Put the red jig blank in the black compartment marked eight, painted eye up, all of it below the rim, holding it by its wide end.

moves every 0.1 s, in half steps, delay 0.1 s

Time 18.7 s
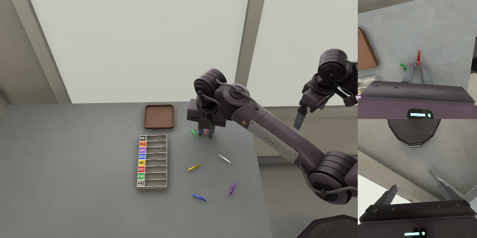C552 R599705412500600500423500436110e682674384 L517708398500600500597500474019e582662336

hold
hold
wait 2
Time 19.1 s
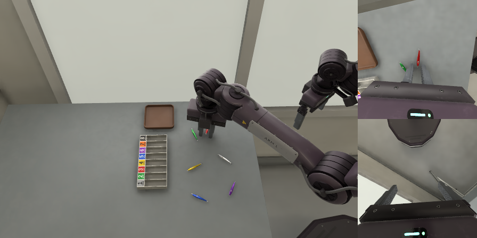C552 R599705412500600500423500436110e682674384 L517708399500600500597500474011e582662336

hold
hold
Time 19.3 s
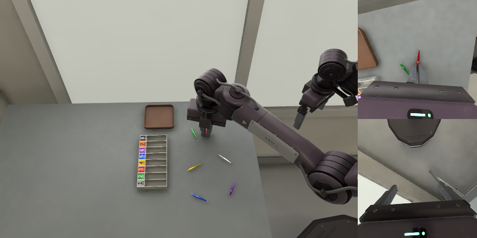C552 R599705412500600500423500436110e682674384 L517708399500600500597500474005e582662336

hold
L502484498
L500462498500502500500
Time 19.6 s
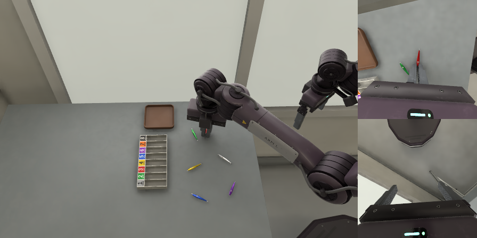C552 R599705413500600500423500436110e682674384 L517708399500600500597500474004e582662336

L491446498498512502500
L481442495494520503500
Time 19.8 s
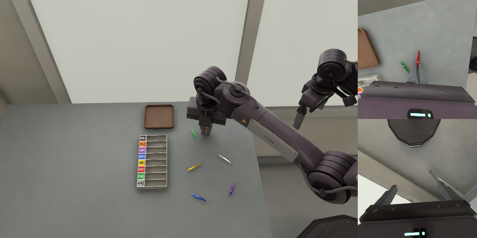C552 R598705413500600500423500436110e682674384 L517703399500600500596500472004e581661336

L470456493493528503500
L464476493492532501500
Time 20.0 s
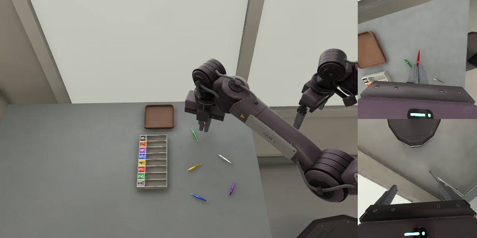C552 R599705412500600500423500436110e682674384 L515699398499600498594501466004e580660337

L464490493493532503500
L464494493493534505500
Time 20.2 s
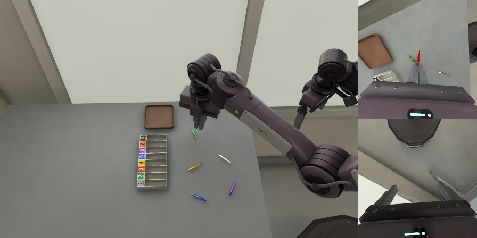C552 R599705412500600500423500436110e682674384 L509696397497600495588500452004e575656338

L464498493493534505500
L464498494493534505500
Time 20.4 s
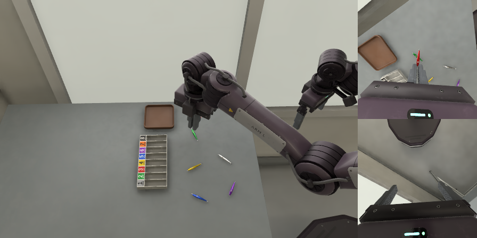C552 R599705413500600500423500436110e682674384 L505696396494600492581500441004e572654338

L462498495495534507500
L462500495495532507500
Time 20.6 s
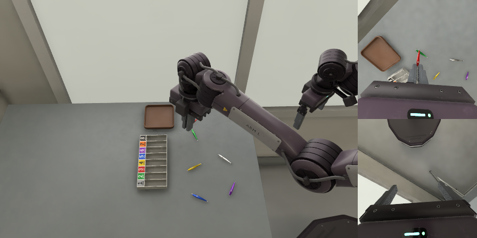C552 R599705412500600500423500436110e682674384 L502696396492599491574500433004e571652338

L462500493495532507500
L462498495496534509500
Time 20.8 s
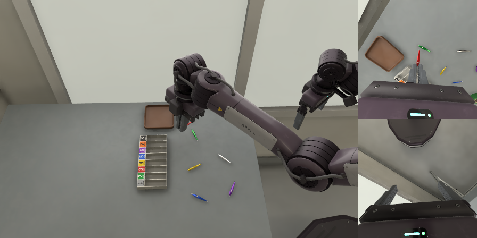C552 R599705412500600500423500436110e682674384 L496696395488599490563500422004e567649337

L462498495496534509500
L465498496496534509500
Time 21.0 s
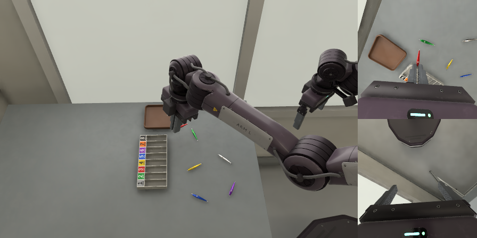C552 R599705412500600500423500436110e682674384 L492697395483598490552500415004e565647337

L464498494496534509500
L463498497498532509500
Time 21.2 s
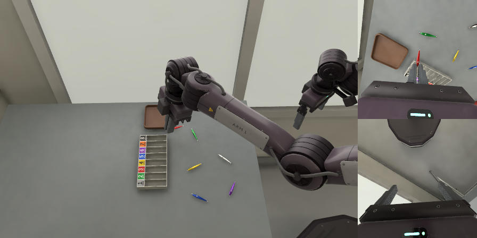C552 R599705412500600500423500436110e682674384 L487697394479597491540500408004e562646336

L463496497500532508500
L465498496498534509500
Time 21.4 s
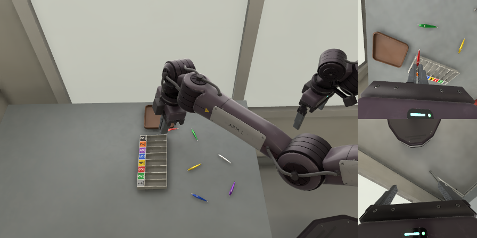C552 R599705412500600500423500436110e682674384 L483697394475596492529500404004e560644335

L469498496498530509500
L473498497499524506500
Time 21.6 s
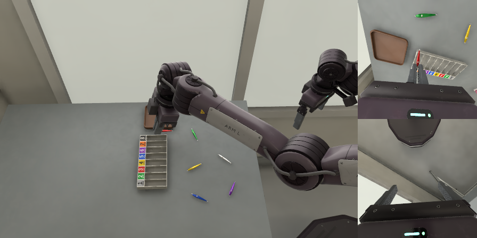C552 R599705412500600500423500436110e682674384 L478697394471596495516500401004e559642334

L481496497501518506500
L492496500501512504500
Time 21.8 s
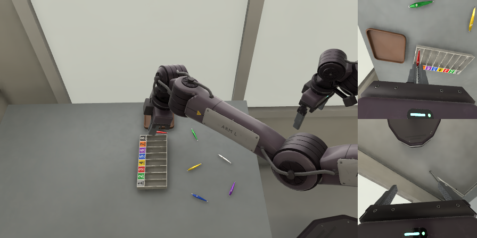C552 R599705412500600500423500436110e682674384 L476697394469595497509500400004e558641334

L500498498500506502500
hold
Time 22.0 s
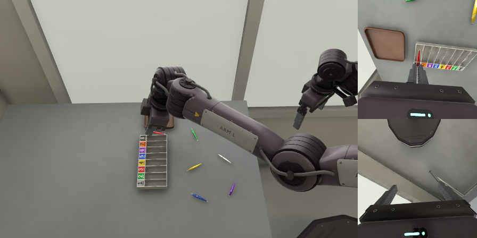C552 R599705412500600500423500436110e682674384 L474697394468595498504500400004e557641333

L504498499
hold
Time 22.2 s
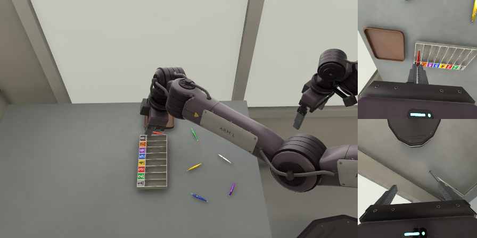C552 R599705412500600500423500436110e682674384 L474697394467594499504500400004e557641333

hold
L504506499
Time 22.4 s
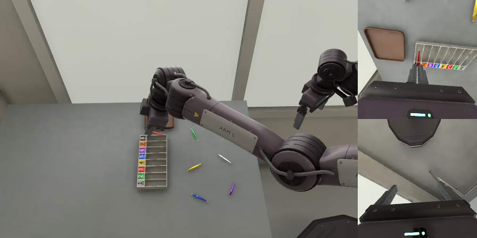C552 R599705413500600500423500436110e682674384 L474697394467594499504500400004e557641333

L506518497
L506522497
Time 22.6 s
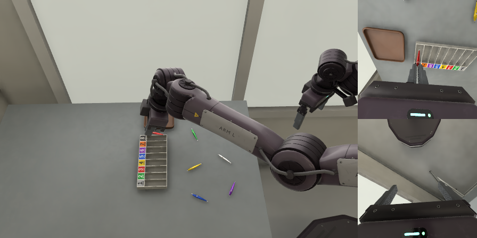C552 R599705412500600500423500436110e682674384 L474698394467595499504500400004e557641333

L506520499
L504514499
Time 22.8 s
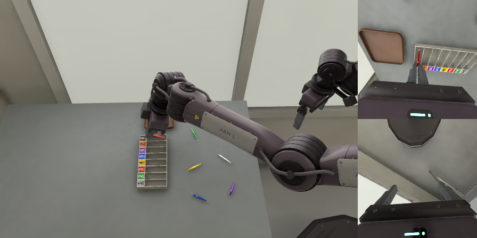C552 R599705412500600500423500436110e682674384 L474702394467595499504500400004e558641333

L504510499
L504504499
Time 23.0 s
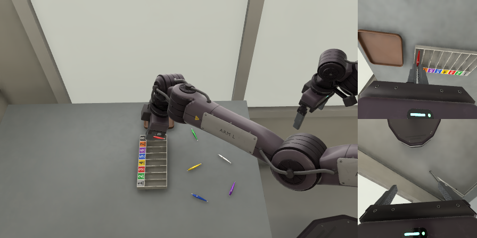C552 R599705413500600500423500436110e682674384 L474703394467595499504500400004e558641333

hold
hold
